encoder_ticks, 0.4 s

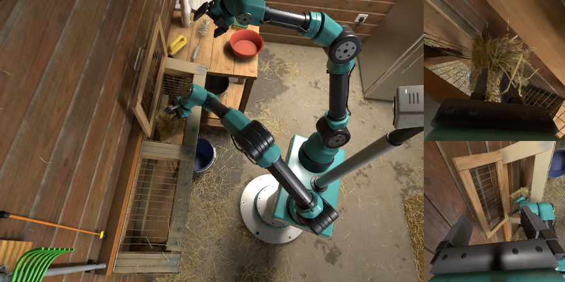R joints -20 20 67 -22 59 -86, 691 -236 1395, 64 16 -75, -73 -18 -66, 94. L joints -28 55 83 -67 54 -63, 776 -18 991, 49 32 -81, 70 -70 14, 26. Camera 427 527 2135, 10 -39 -92, -94 -34 4
1823,2272,2809,1798,2719,1072,94,1733,2678,2987,1286,2658,1334,26

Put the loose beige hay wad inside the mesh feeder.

1822,2272,2810,1798,2719,1072,94,1738,2684,2984,1273,2651,1187,17
